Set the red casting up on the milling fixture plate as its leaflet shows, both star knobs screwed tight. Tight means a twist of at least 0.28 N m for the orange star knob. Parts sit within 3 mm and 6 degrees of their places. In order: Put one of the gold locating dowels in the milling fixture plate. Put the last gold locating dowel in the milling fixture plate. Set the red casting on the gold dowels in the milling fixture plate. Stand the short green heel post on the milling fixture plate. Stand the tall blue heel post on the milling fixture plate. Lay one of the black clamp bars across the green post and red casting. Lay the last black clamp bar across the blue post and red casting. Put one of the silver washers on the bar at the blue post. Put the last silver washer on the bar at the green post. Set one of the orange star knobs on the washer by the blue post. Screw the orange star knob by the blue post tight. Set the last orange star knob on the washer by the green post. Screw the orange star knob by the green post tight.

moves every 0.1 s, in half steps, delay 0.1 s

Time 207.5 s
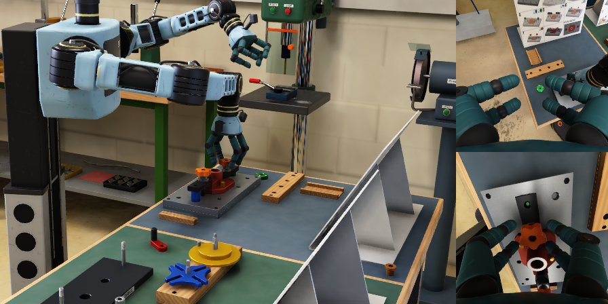C517 R504639700500600500588500453042t519471632i519529631m481529631r481471631e480571629 L527577744554567448431500428029t519523609i519477609m481477609r481522609e439565815

R498498498500354500500
R496498498500352500500t500511500i500490500m500490500r500510500
R496498498500350500500t500513500i500488500m500488500r500512500
R498498498500366500500t500512499i500488500m500488500r500512500
R498500498500408500500t500507497i500490497m500489497r500511497
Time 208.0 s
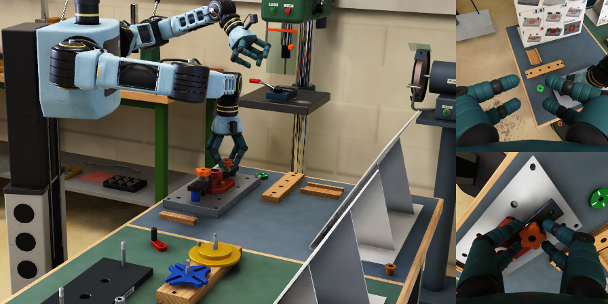C517 R504639700500600500587500550024t519480632i519520631m481521631r481479632e480570629 L527577744554567448431500428029t519523609i519477609m481477609r481522609e439565815

R500500498500470500500t500518492i500474488m500474488r500528487
R500500498500540500500t500526486i500463477m500464477r500539476
R500498498500596500500t499521491i500470484m500471484r500532483
R498496496500630500500t499512494i500475487m500476487r500528486
R496496496502644500500t499504499i500478489m500479489r500526487
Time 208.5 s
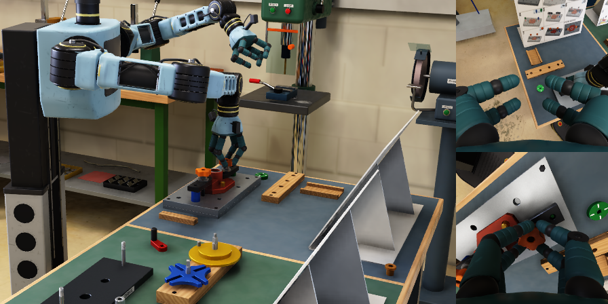C517 R505639701500600499587500549001t520496626i519513629m481512629r481483631e480570629 L528577744554567448431500428029t519523609i519477609m481477609r481522609e439565815

R496496496502646498500t499502500i500481491m500482491r500524489
R494496496502648498500t499500500i500485493m500485493r500520491
R494498498500648498500t499498501i500489495m500489496r500516494
R494498498500648500500t499495502i500493497m500493497r500511496
R494498498500648500500t499494503i500495498m500496498r500509497
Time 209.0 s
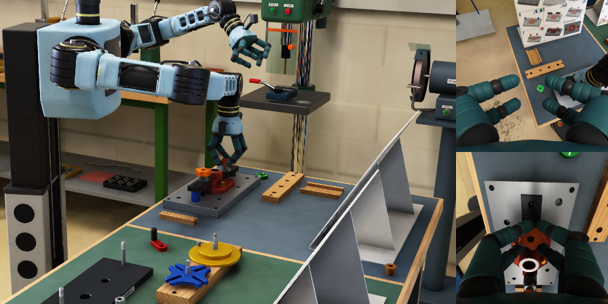C517 R505639700500600500588500453003t520495626i519514630m481513630r481482631e480571629 L528577744554567448431500428029t519523609i519477609m481477609r481522609e439565815

R494498498502648500500t499493503i500496499m500496499r500508498
R494498500500648498500i500497499m500496499
R494498500500648498500m500497499r500507498
R494498502500648500500i500498499m500498499r500506498
R494500502500650500500t499494502i500499499m500499499
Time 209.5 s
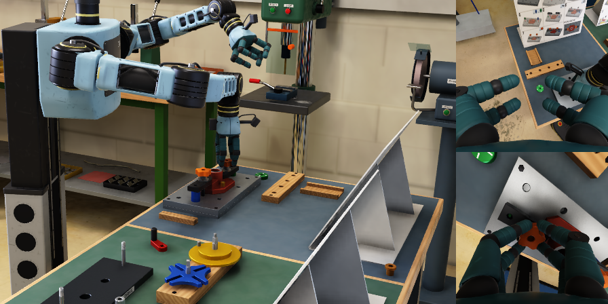C517 R505639700500600500508500400005t520493628i519514630m481514630r481482631e480572629 L527577744554567449431500428029t519523609i519477609m481477609r481522609e439565815

R496500502500650500500r500505498
R496500502500648500500m500497499r500506498
R498498502500648500500t498496501i500495498m500494498r500509497
R498498502500648498500t498501500i500489496m500489496r500514495
R498498502500648498500t498504498i500484494m500484493r500519492
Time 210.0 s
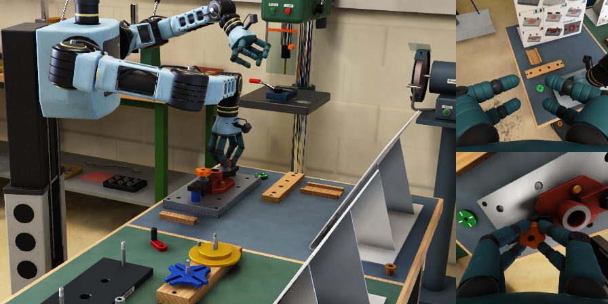C517 R504639700500600500420499440008t520491628i519515630m481515630r481483631e479574629 L527577744554567449431500428029t519523609i519477609m481477609r481522609e439565815

R498498500500648498500t499505498i500484493m500483493r500519492
R500498500502648500500t498503499i500486495m500486494r500517493
R500498500502650500500t499500501i500489496m500489496r500515494
R500498498502650500500t499498501i500492497m500492497r500513495
R500498498500648500500t499497502i500494498m500494498r500510497
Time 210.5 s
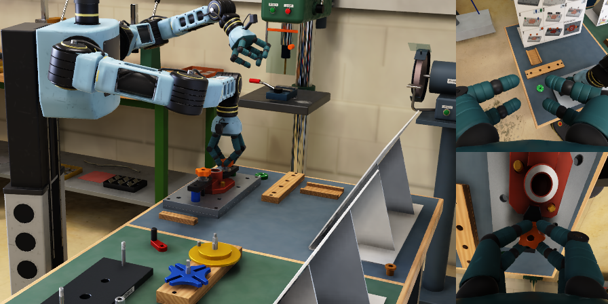C517 R504639701500600500407500536004t520493628i519513630m481513630r481483631e479576628 L527577744554567448431500428029t519523609i519477609m481477609r481522609e439565815

R500498498500648500500t499495502i500497499m500497499r500507498
R500498496500632500500t499497501i500498499m500498499r500505498
R498500496500592500500t500500499i500499500m500499500r500501500
Rt500500499i500501500m500501500r500499500
Rt500497500i500503500m500503500r500497500
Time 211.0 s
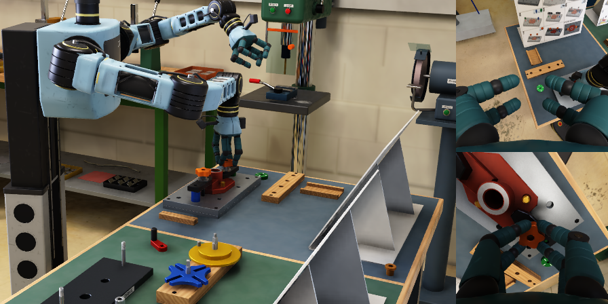C517 R504639701500600500466500594006t520492628i519514630m481514630r481482631e478578629 L527577744554567448431500428029t519523609i519477609m481477609r481522609e439565815

Rt499489502i500508500m500508500r500492500
Rt499479503i500515500m500516500r500485499
Rt499475503m500512500r500484499
Rt498476503i500508501m500508501r500486499
Rt499490501i500502501r500497500
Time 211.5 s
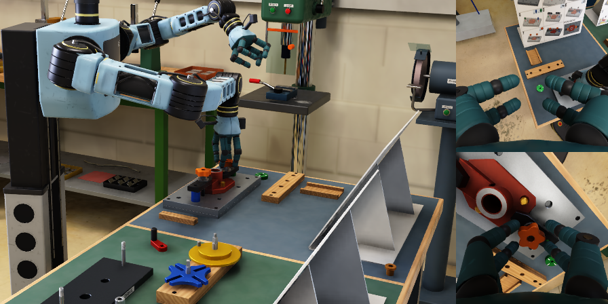C517 R504639700500600500470500595040t519472630i519528630m481527630r481469631e478579628 L527577744554567448431500428029t519523609i519477609m481477609r481522609e439565815

Rt500502501r500504501
R498498500t500506500
hold
R500498498t500503500
Rr500501500
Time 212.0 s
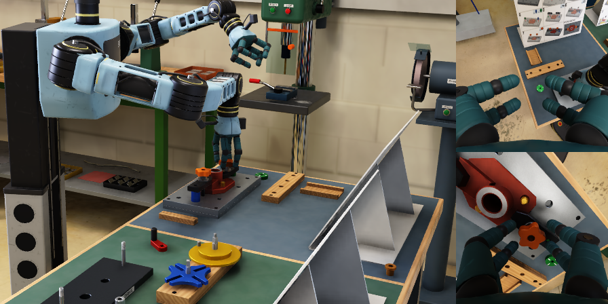C517 R504639701500600500470500595042t518470631i519528631m481529631r481471631e478579629 L527577744554567448431500428029t519523609i519477609m481477609r481522609e439565815

hold
hold
hold
R496498498500456500500
R496498498500410500500
R496498498500372500500
